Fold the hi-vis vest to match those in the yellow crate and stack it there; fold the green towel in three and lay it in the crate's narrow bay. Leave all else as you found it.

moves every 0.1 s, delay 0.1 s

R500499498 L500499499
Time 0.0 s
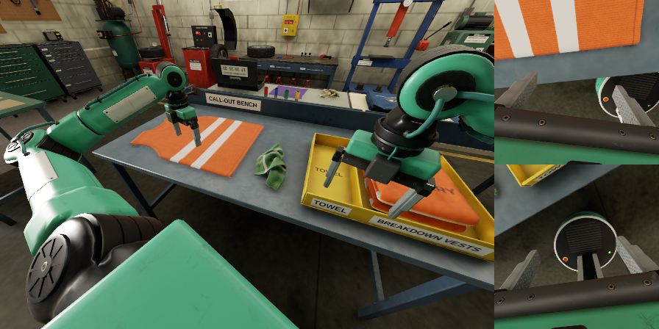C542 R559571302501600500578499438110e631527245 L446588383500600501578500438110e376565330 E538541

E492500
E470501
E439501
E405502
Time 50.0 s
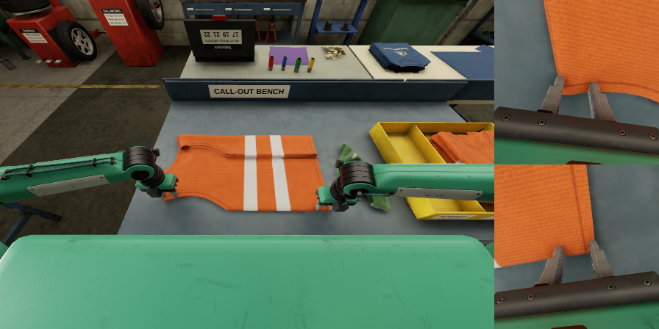C557 R572649299500600500600500500036e656562275 L429649311500600500600500500036e348572272 E500556

hold
R500501499 L500501499
R500501499 L500501499
L500502499
R500501499
R500502499
R500502499500500500494 L500501499500500500495
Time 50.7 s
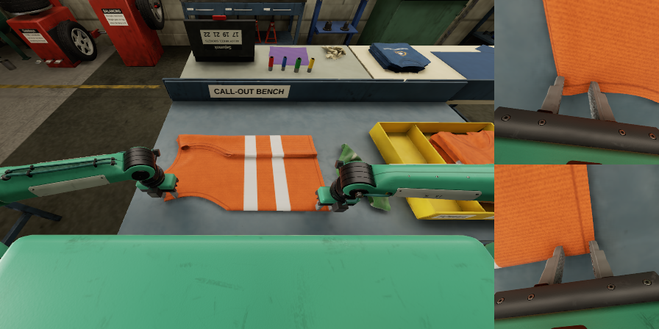C557 R572650299500600501600500500036e656563275 L429649311500600500600500500036e348572272 E500556

R499501499
R499501499500500500490 L501502499500500501490
R498502499 L501502500
R498502499499500500495 L502501500500500500495
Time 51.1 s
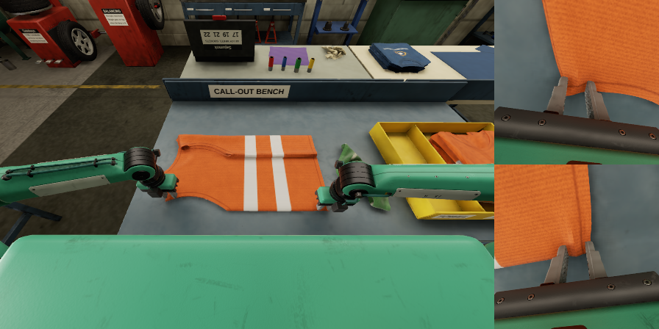C557 R572650300500600501600500500025e655563276 L429649311500600501600500500026e348572273 E500556

hold
R499501499500500500495 L501502499500500500495
R499501499 L502502499
R499502499500501500495 L502502499500500501494
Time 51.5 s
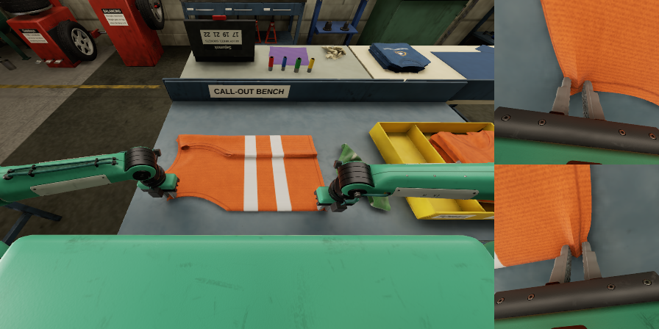C557 R571650300500600501600500500016e655563277 L430649311500600501600500500017e348572273 E500556

R498502499
R498501499499500500494 L501501499500500500494
R497501499499500500494 L503502499500500500494
R497502499500500500500 L503502499
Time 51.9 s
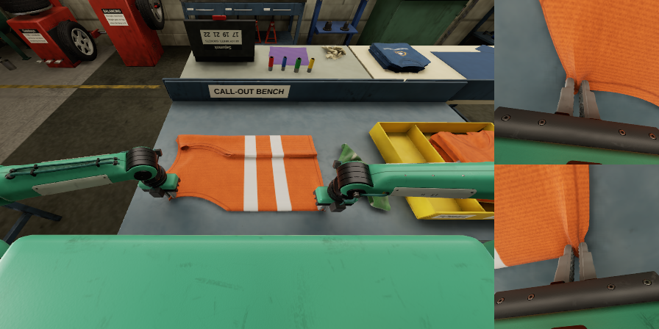C557 R570650299500600500600500500008e655563277 L431649311500600501600500500008e348573274 E500556

hold
hold
R500501499
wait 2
R500499502498500500500 L500499501498500500500
R500495505497500501500 L500497503497500500500
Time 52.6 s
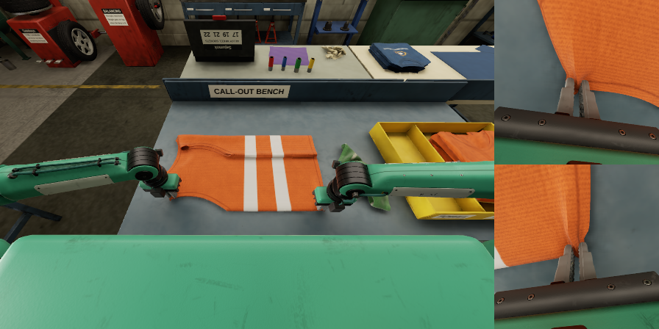C557 R570650300500600501600500500008e654563278 L431649311500600501600500500008e349573275 E500556

R500491509496500501500 L500494507496500500500
R500488512495500500500 L500491509495500500500
R500485514493500500500 L500489511493500500500
R500484516492500500500 L499488512492499500500
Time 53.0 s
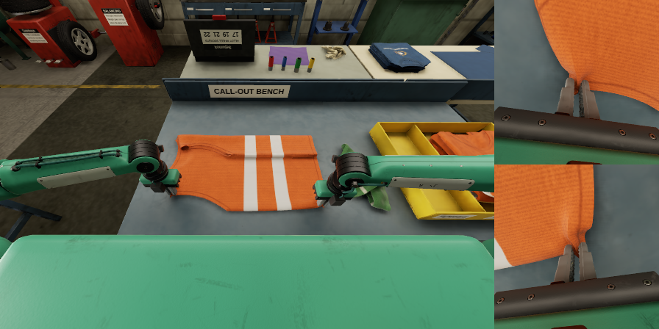C557 R570646303500600495600500500008e653562280 L431647314500600495600500499008e350572277 E500556

R501485517492500500500 L500488513492499500500
R500486518492500500500 L500489512492500500500
R500486518491500500500 L500490511491500500500
R500486518490500500500 L500490511490500500500
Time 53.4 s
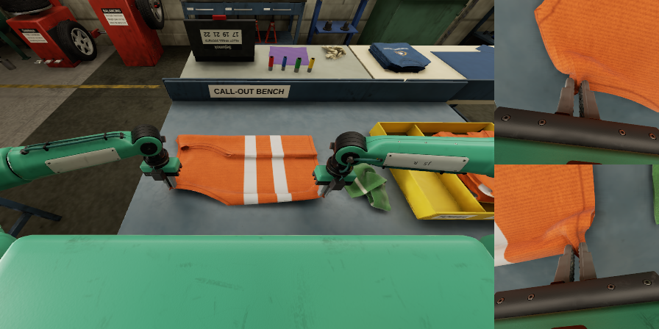C557 R570640310500599483600500500008e651559284 L431643319500599483600500500008e353572282 E500556

R500487518490500500500 L500490512490500500500
R500488519490500500500e489494519 L500490512490500500500
R501488519491500500500 L500491511491500500500
R500488519491500500500 L500491511491500500500
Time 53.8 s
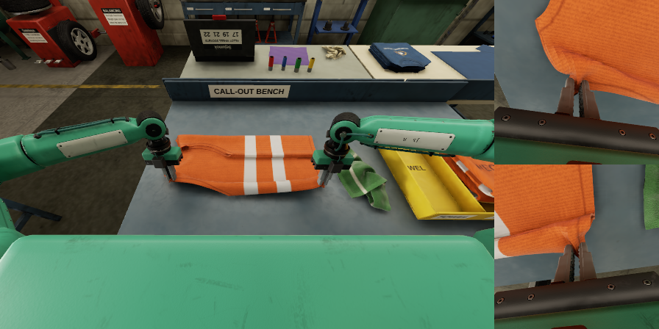C557 R570635318500595468600500500008e647556291 L431639324500595469600500500008e356571289 E500556

R500489519491500500500 L499492511490500500500
R500489520491500500500 L499492511490500501500
R500491519491500500500 L500493510491500501500
R500492517492499500500 L500493508493500500500
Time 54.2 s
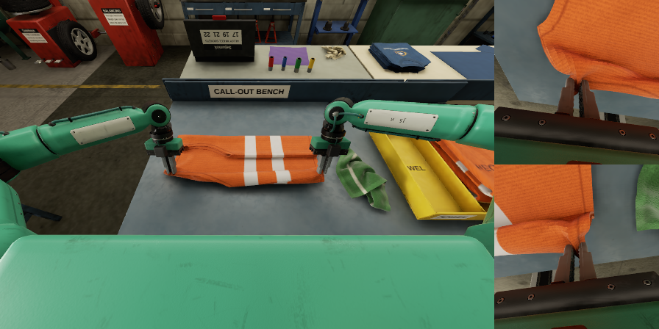C557 R570631327499590456600500499008e642556297 L431636329500589455600500500008e361572295 E500556

R500494513494499500500 L500495506494500500500
R500495508496500500500 L500496504496500500500
R500497503
hold
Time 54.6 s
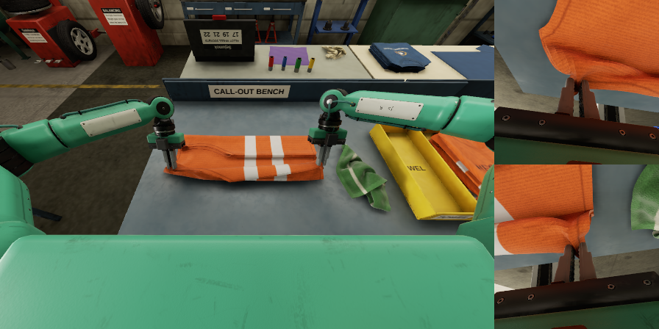C557 R570628333499585447600501500008e638556302 L431634332500585447600500500008e364572298 E500556

hold
hold
hold
hold
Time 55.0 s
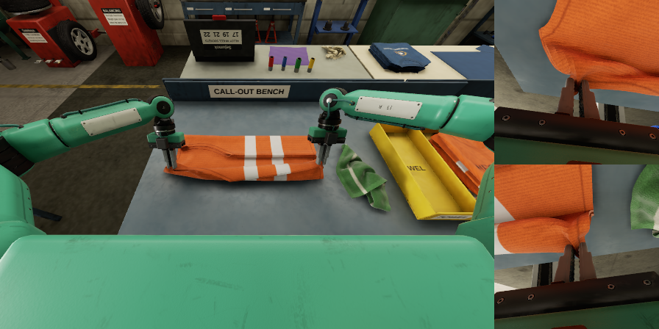C557 R570628333499585447600501500008e637556303 L431634332500585447600500500008e364572299 E500556

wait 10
R500499500499500500500 L499499500499500500500
R500500503498500500500e494498506 L499500501498500500500e502500503
R501501507497500500500 L500500503497500500500e506500507
R501502512496500500500 L500501505496500500500
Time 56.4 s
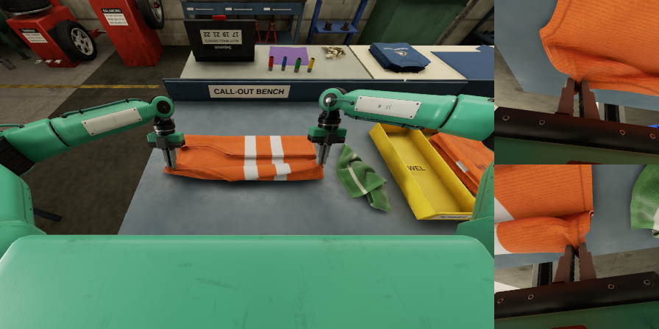C557 R570628334499584446600501500008e636555304 L431634333500584446600500500008e364572299 E500556

R501504515494500499500 L500502506494500500500
R500507516493500499500 L499504507493500500500e513501514
R500508516493500500500 L499504507492500500500e514499515
R501509515492500500500 L500504506492500501500e514499514
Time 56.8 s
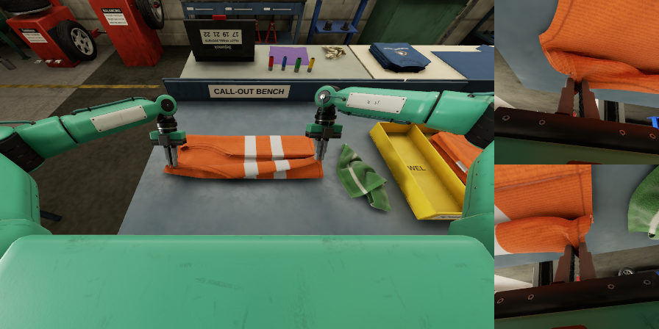C557 R571630340500579439600500500008e631557309 L431635336500579439600500500008e368572303 E500556

R501510513492500500500 L500506504492500501500e515501514
R501510510492500500500 L499507502492500500500e514501513
R501512508492500500500 L499507500492500500500e513502511
R500514506493499500500 L499508499492500500500e513504510
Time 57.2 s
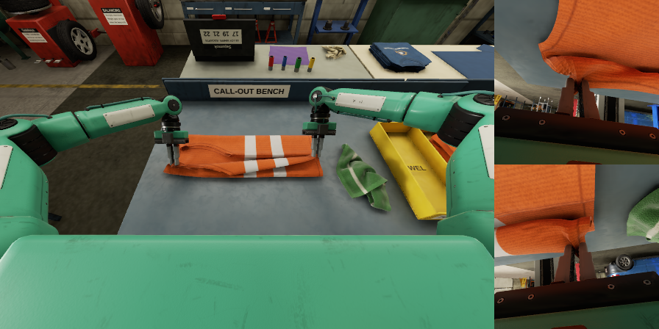C557 R571634346499571430600500499008e624561315 L431638338500571430600500500008e373572308 E500556

R500515505493499500500 L500510499493500500500e514504511
R501516504493500499500 L499511499493501500500e515504512
R501516502494500499500 L500510499494501500500e513504509
R501512500495500500500 L500508499495500500500e513502510
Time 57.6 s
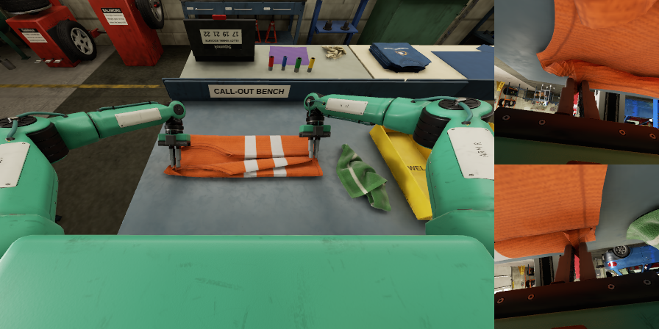C557 R571641349500563422600500500008e616568319 L430642338500563422600500500008e378573311 E500556

R501509499497500500500 L500506499497500501500e510500507
R500505499 L500503499499500501500e506501504
Le504502503
L500501499500500500500
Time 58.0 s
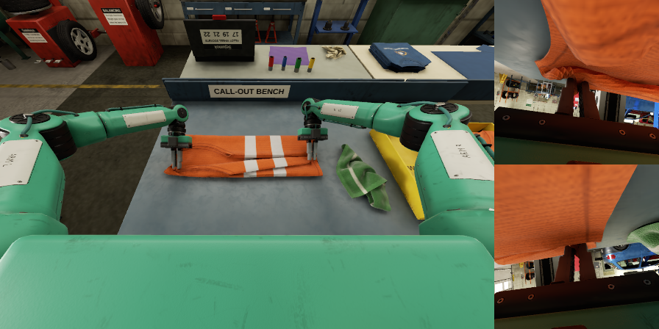C557 R571645349500559419600500500008e612571321 L430645338499559419600500500008e381573314 E500556

R500501500500500500500
hold
hold
R501498497 L500499498501500500500
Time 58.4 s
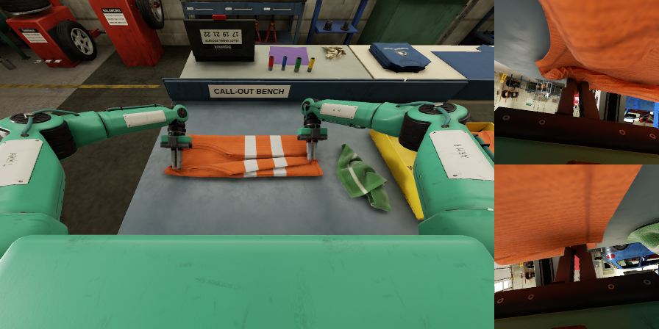C557 R571645349500558419600500500008e612572321 L430645338500558419600500500008e381573314 E500556

R501495495502500500500 L500497497502500500500e500493502
R500490492503500500500 L500494495503500500500e497488500
R500486489504500500500 L500492493503500500500e495487498
R500483487504500500500 L500490492503500500500e494489497
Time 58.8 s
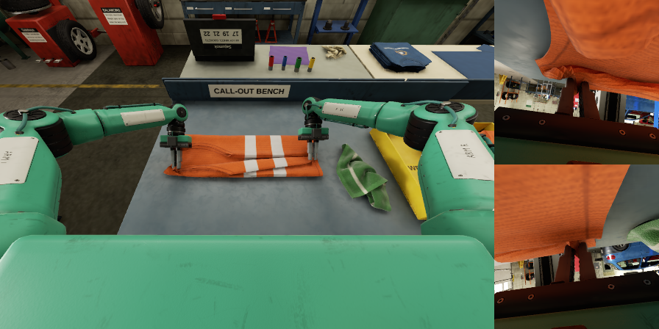C557 R571643348500560420600500500008e615570319 L430643337500560420600500499008e380570314 E500556

R500483487504500500500 L500489492504500500500e492491495
R500483486504500500500 L500488492504500500500e492492495
R500482485504500500500 L500488491504499500500
R500481482504500500500 L501487489505500500500
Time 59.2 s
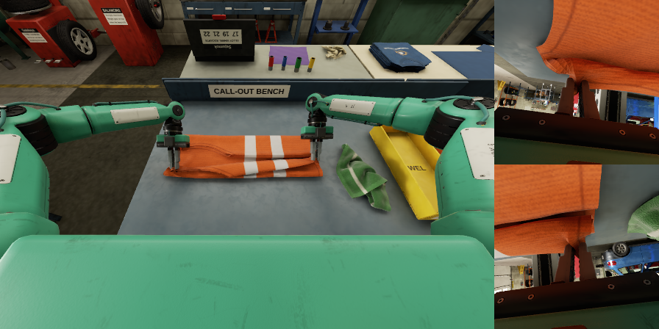C557 R571636343500564423600500500008e622564315 L430639334500564423600500500008e376566311 E500556

R499481480505500500500 L500487488505500500500
R499484481506500500500 L500488488505500500500
R500487485505500500500 L500490490505500500500
R500496491 L500497494
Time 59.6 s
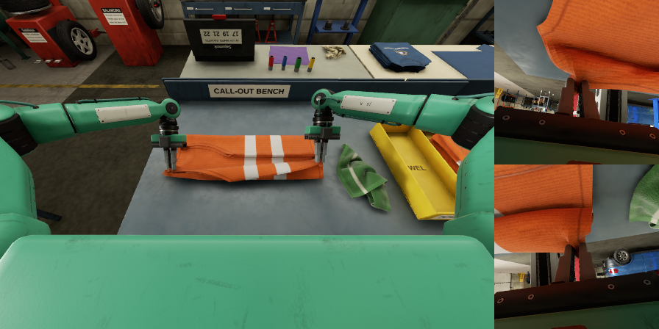C557 R571629335500570429600500500008e630559310 L431634330500569428600500500008e371562307 E500556

R501506497 L500503498500500500500
R501516501497500500500e492507507 L500511500498500500500
R501522503496500500500 L499515501496500500500
R500523503496500500500 L499515500496500500500
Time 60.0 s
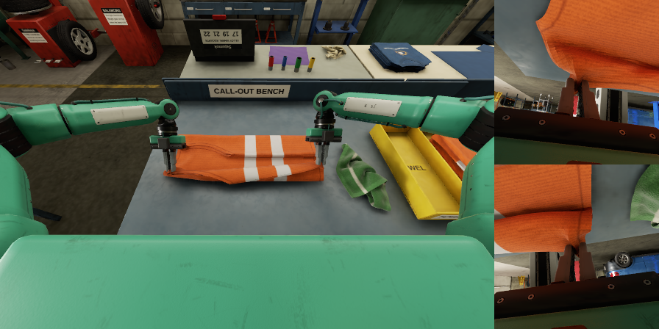C557 R571631334500571429600500500008e631559309 L431635329500570429600500500008e370562306 E500556

R501521502497500500500 L499513500497500500500
R501519502497500500500 L500512500497500500500
R501516502 L500510501497500500500
R500513502498500499500 L499507501
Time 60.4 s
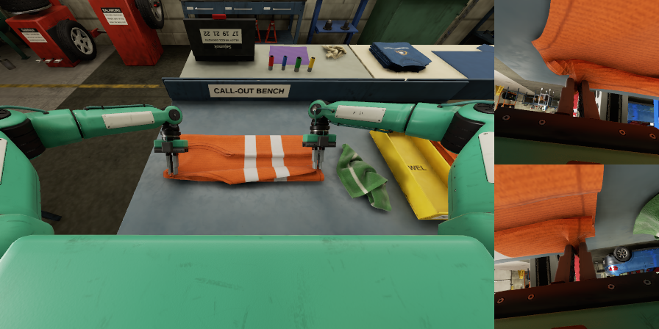C557 R571640335500566425600500500008e627565312 L430641329500566425600500500008e373566308 E500556

R500509502 L499505500499500500500e506501505
L499503500
hold
hold
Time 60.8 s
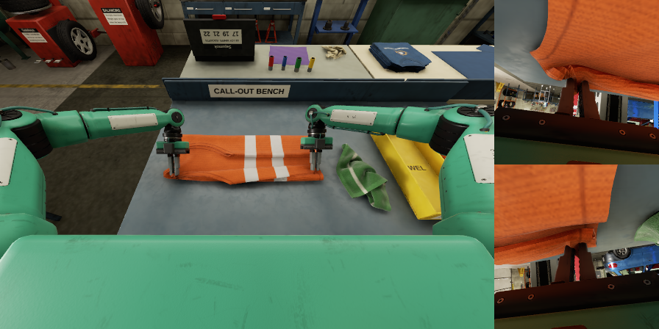C557 R571644336500565424600499500008e625568313 L430644330501564424600499500008e374567310 E500556

L500500499
hold
R501499499501500501528 L500499499501500501528
R501498500502500501500 L499498500503500501500
R501496500505500501500 L499496500506501501500
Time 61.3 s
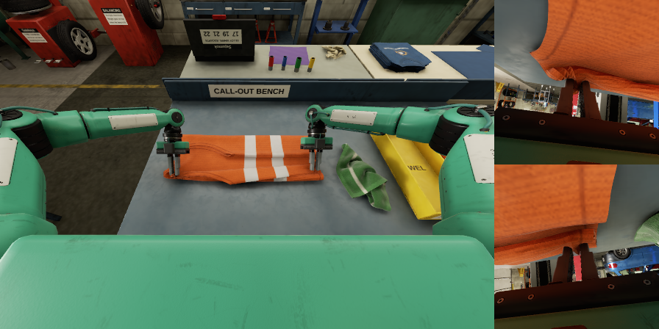C557 R571644336500565424600500500022e625568313 L430644330500565424600500500020e374567310 E500556

R500495499508500500500 L500495499508501500500
R500491498510500500500 L500491498510500500500
R499486498511501500500 L501486498511500500500
R499482498512501500500 L503482499512500500500
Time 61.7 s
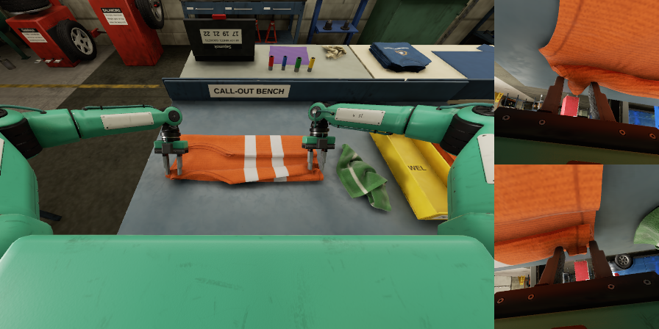C557 R571642336500572431600500500036e628565310 L430642330499572431600500500036e371564307 E500556

R497480497512500500500e512483490 L505480499512500500500
R496483496512500500540e510484491 L506483497512500500540e496490496
R495490495512500500540 L508490497512500500540e493491493
R493496493511500500540 L512497495512500500540
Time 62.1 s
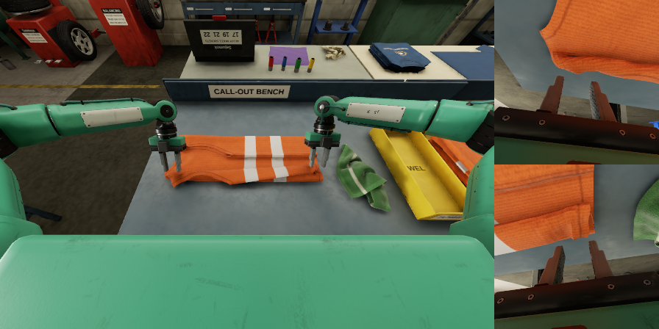C557 R570635335499583445600500500037e634558306 L432635330499583445600501499048e366559303 E500556

R491497492511500500540 L519498494512500500540
R488499491512500500533 L525500491512500500500
R486500489512500500500 L530500489511500500500
R484500488512500500500 L534500488511500500500
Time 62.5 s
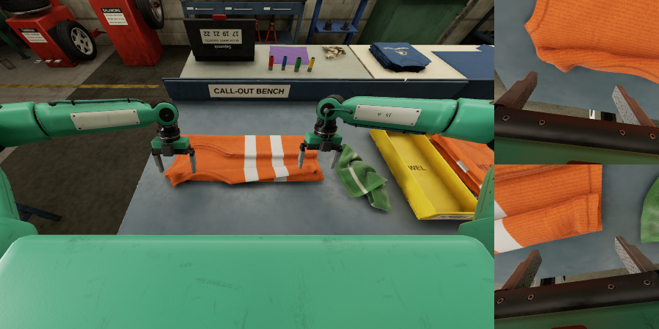C557 R566634332500592460600500500110e638555302 L439634327499592460600501500110e365556301 E500556

R483500487512500500500 L537500487512500499500
R482500487511500500500 L538500487512500499500e517498517
R482499487512500501500 L540500487512500500500e523498522
R483499488512501501500 L539500488512500500500e526499523
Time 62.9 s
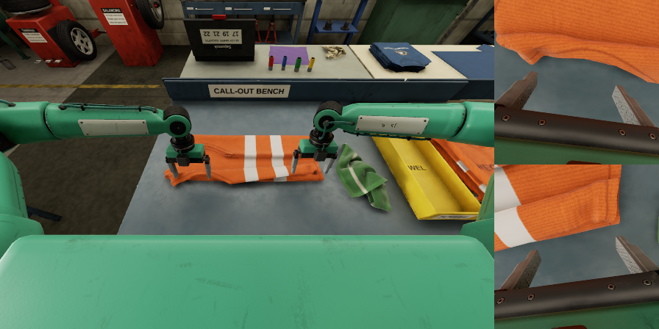C557 R559634328500597476600500500110e639555301 L455634322500597476600500500110e370556307 E500556

R484500489512501500500 L537501488512500500500e526501522
R485502490511500500500 L534502489512500500500e528501522
R486504491511500500500 L531504492512500499500
R489508493510500500500 L527508493511500499500
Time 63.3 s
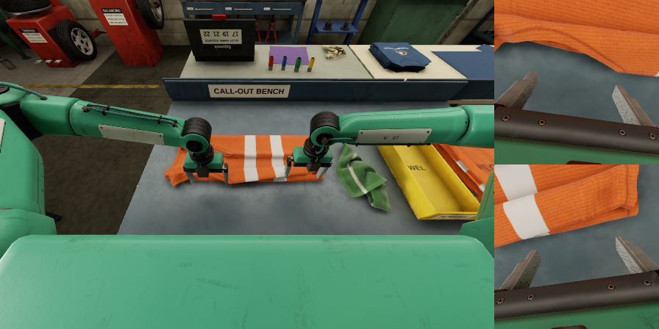C557 R552635323499600493600501500110e638554302 L470635318499600494600501500110e381556316 E500556

R491514494509500500500 L523514494509500500500
R493516495508500500500 L519517495508501500500
R495513496506500500500 L514514497506501500500
R496508497504500500500 L508508498504500500500
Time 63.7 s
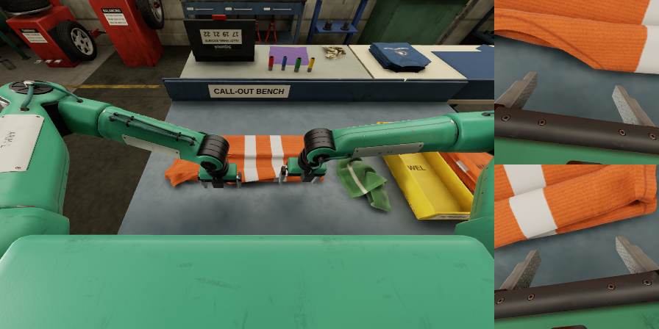C557 R548640321500600507600501499110e636558304 L480640316499600507600501500110e392560323 E500556

L503503499
hold
hold
hold
hold
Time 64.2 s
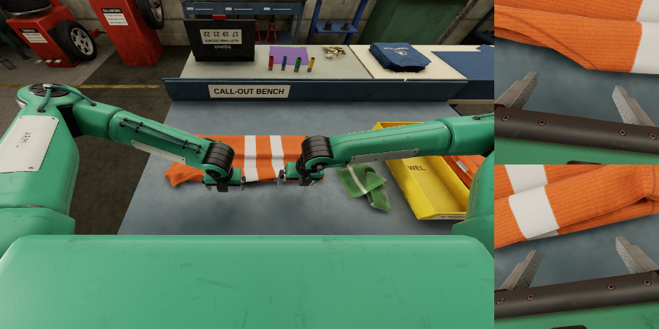C557 R547642321499599511600501500110e635560305 L483643315499599511600501500110e396562324 E500556

R500502500 L499502500
R500505502 L499504501
R500508503 L499506502500500499500
R499508504 L499506503
R499505506500499499500e496498505 L499505505
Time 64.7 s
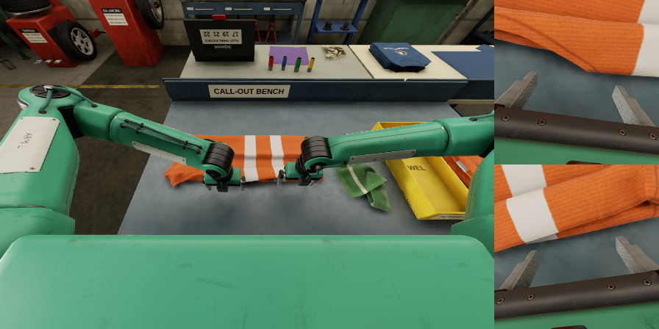C557 R548644322500599510600501499110e635561305 L482644316500599511600500500110e395563324 E500556

R500501508 L499501507
R500499509500500500500 L499499510
R499499509 L500499512
R499499511 L500499513e499497500
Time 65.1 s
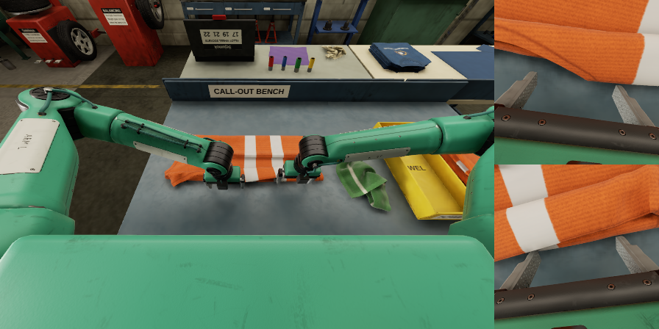C557 R548646325500599510600500500110e634560306 L482646319500599511600500500110e394564324 E500556

R499499512 L500499514e500494501
R500499512 L500499514
R500499511 L500499514499500500500
R500499511 L500499514
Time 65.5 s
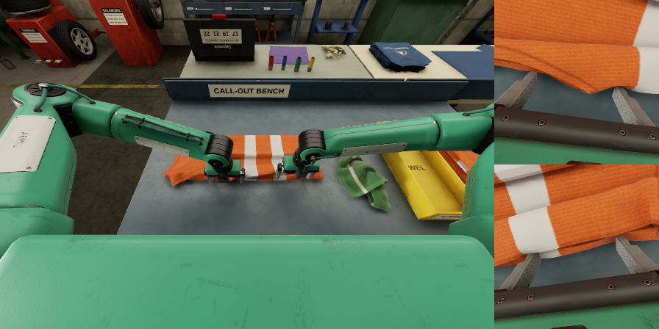C557 R548645330500600510600500500110e633560307 L482645325500599511600500500110e395561324 E500556

R499499511 L499500514
R499499511 L499500513
R500499511 L499499513
R500499511 L500499512
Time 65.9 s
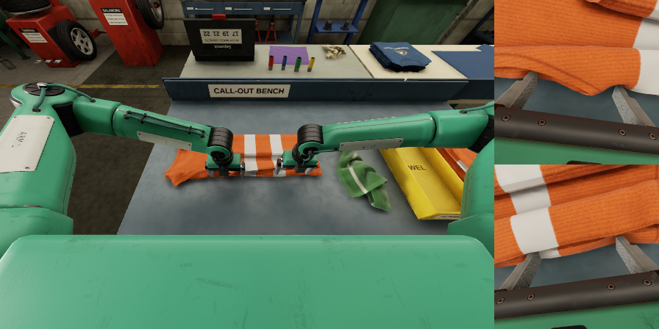C557 R547645335500599510600500500110e632559308 L482645331500600510600500500110e394561324 E500556

R500499511 L500499513
R499499510 L499500513
R499499510 L499500513
R500499510 L500499511
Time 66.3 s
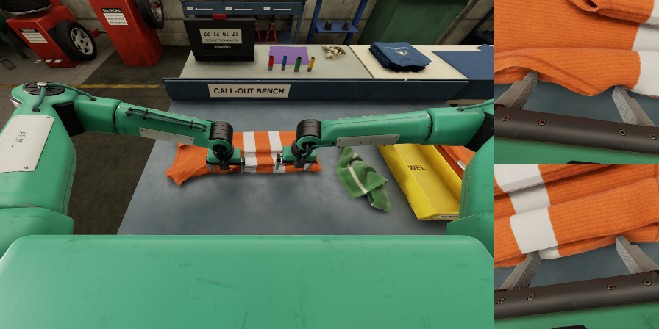C557 R547645340500599510600500500110e631559309 L482645337500600510600500500110e395561324 E500556

R500499509 L500499510e502498501
R500500507 L500499508e501497501
R500500504 L500500506e501499501
L500500502e502501501
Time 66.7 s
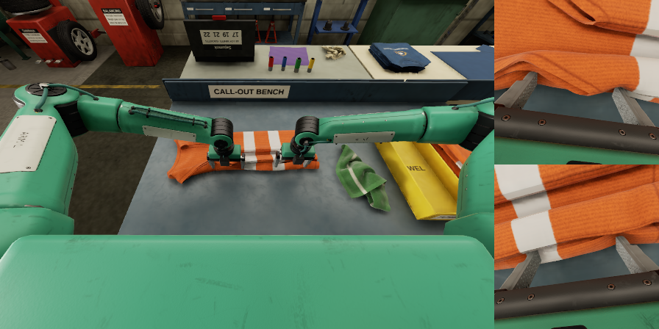C557 R548646344500599510600500500110e630560310 L482646342500600510600500500110e395562324 E500556

hold
R499499499
hold
hold
hold
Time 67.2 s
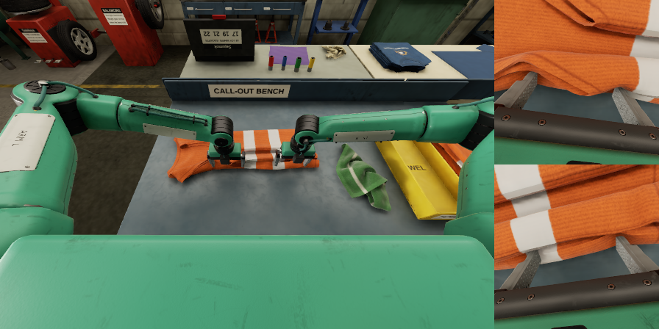C557 R547645345500599510600500500110e630559310 L482645343500600510600500500110e396561324 E500556

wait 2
R500493498 L499493498
R500487497500500500490 L500486497501500500490
R500482496500500500490e502488500 L500481496501500500490
R500480494500500500460 L499480494500500500490
